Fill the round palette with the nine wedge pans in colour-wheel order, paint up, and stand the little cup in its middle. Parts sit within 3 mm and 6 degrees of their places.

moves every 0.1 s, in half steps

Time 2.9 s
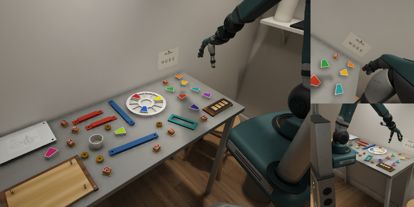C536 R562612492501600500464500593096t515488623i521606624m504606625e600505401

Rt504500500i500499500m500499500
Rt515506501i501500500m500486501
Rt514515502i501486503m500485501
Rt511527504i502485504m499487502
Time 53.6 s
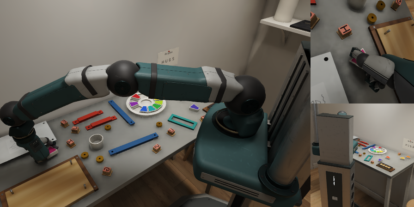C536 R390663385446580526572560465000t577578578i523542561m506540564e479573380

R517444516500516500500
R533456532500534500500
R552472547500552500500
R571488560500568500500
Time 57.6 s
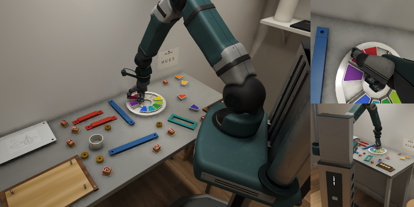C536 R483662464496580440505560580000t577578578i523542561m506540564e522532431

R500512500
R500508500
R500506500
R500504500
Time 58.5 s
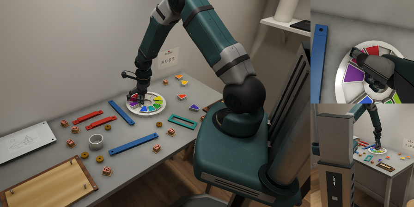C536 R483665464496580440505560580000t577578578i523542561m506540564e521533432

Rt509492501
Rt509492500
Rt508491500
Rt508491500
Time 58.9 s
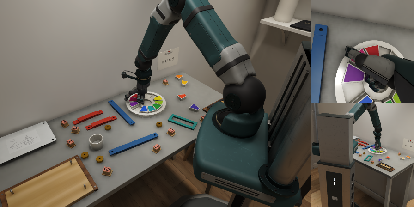C536 R484665464496580440505560580000t590567580i522542561m506540564e521533432

Rt506493500
hold
Rt502498500
Rt501499500
Rt501499500
hold
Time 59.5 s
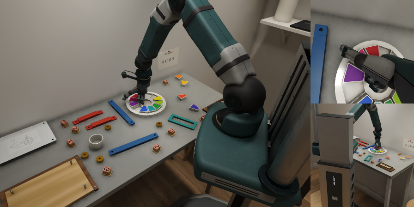C536 R483664464496580440505560580000t596559580i522542561m506540564e521533432

R500498500
R500482500
R502466499
R510456499500502500500
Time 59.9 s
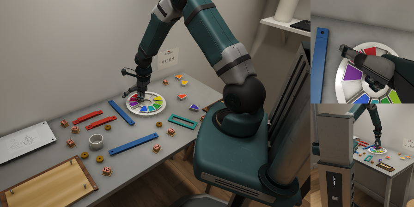C536 R484660464496580441505560580000t596559580i522542561m506540564e522531431

R525456499499504498500t499501500
R551466497497508499500
R575478493500514500500t499501500
R600490490500518500500t499501500
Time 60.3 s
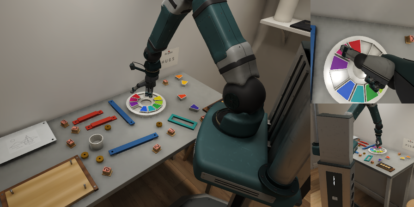C536 R493654463492580441510560580000t596560580i522542561m506540564e529524428

R616496489500522500500t499501500
R622500489497526499500
R623500491497530499500t499501499
R621500492500532500500
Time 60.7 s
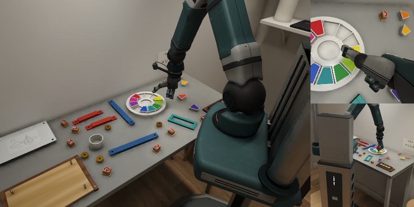C536 R520654461480580443526560575000t594561579i522542561m506540564e542518427

R621500492500532500500t499501500
R613502492500532500500t499501500
R601504494498530501500
R582508495498526501500
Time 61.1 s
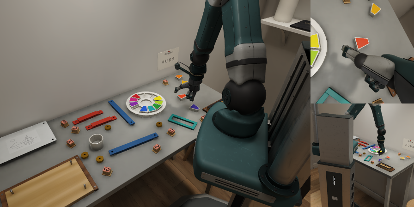C536 R542654459468580449543560568000t593562579i522542561m506540564e555515427

R564510497500520500500
R542512500500514500500
R523510501500508500500
R511506501
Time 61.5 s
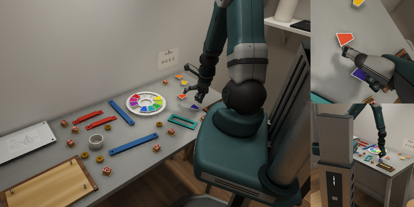C536 R549656459464580452548560564000t593562579i522542561m506540564e560516429

hold
hold
hold
R490508501t500499500
R480516502
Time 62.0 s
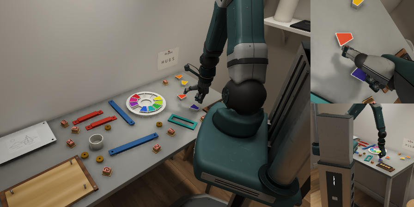C536 R549657459463580452548560564000t593562579i522542561m506540564e560516429

R474524504
R476526505t500500499
R486524502t500501500
R494518502
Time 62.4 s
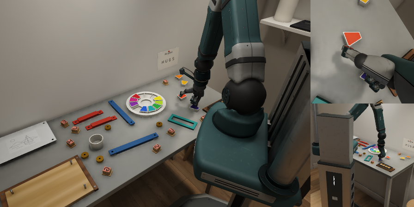C536 R545662460464580452548560564000t593562579i522542561m506540564e557520434

R500510500
R500506500t500499500
R496504501t501499500m499500501
R490502501
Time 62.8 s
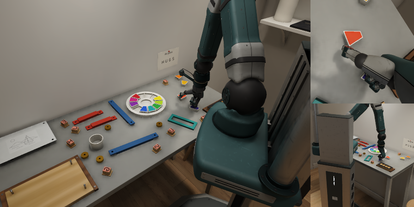C536 R545663460463580452548560564000t593562579i522542561m506540563e557521435

R484502503t500500499m499501502
R480502504t500499500
R482502503t500500499m499502502
R486502502t499501500m500502501
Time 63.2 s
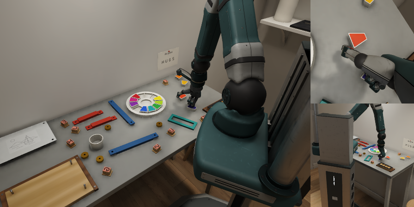C536 R542663461463580453548560564000t594561579i522542561m505540564e555521435

R492494500
R497486499m501501501
R499482498
R502480499m501499500
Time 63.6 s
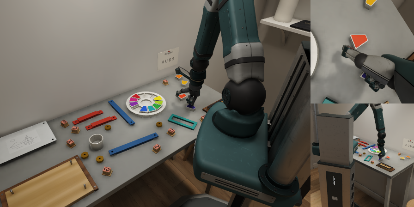C536 R540661461463580452548560564000t593562578i522542561m505542565e554519433

R505480496500504500500m500499499
R512480492498506501500
R524484482500512500500
R533490473500518500500
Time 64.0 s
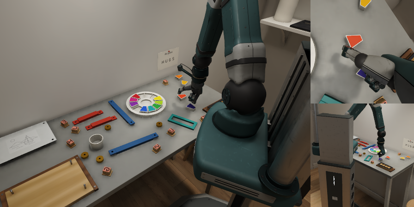C536 R542657460462580453550560562000t593562578i522542561m506541564e556516429

R533498473500520500500
R529502478498516501500
R519502486500510500500
R510502493500506500500
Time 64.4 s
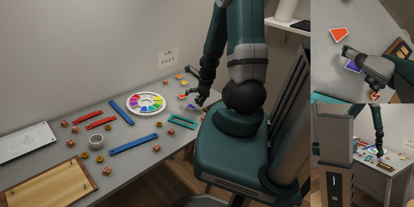C536 R548657455456580459558560555000t593563578i522542561m505541564e560515427

R505502496
hold
R500500500
hold
R499502498
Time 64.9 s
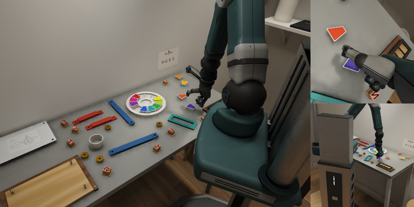C536 R549657454456580459559560554000t593562578i522542561m505541564e560515427

R494516494
R486530490
R487538491
R492536496
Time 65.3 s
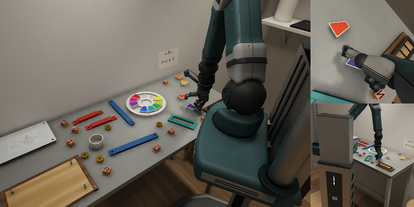C536 R547662453456580459559560554000t593562578i522542561m505541564e558518432

R497530499
R499522498
R500512500
R500506500
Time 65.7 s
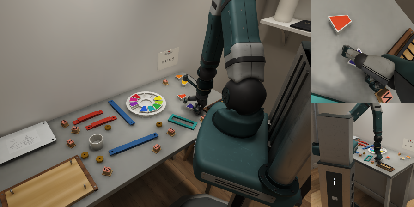C536 R547667453456580459559560554000t593562578i522542561m505541564e558522436

hold
hold
hold
Rt493506503
hold
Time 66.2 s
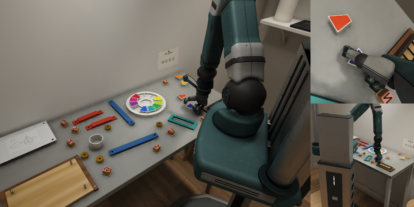C536 R547667453456580459559560554000t590565580i522542561m505541564e558522437

Rt493506503
Rt493506502
Rt493507501
Rt493507501
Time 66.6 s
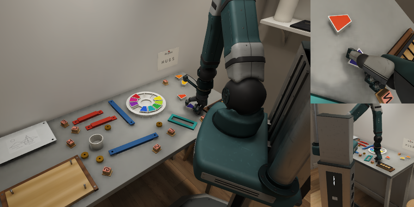C536 R547667453456580459559560554000t582573582i522542561m505541564e558522437

Rt493506500
Rt494507499
Rt494507499
Rt493506500
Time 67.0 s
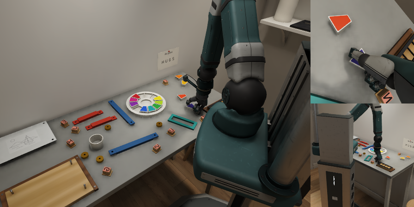C536 R547667453456580459559560554000t579578581i523542561m505541564e558522436

Rt494505500
Rt496503500
R502498499t498502500
R502480499
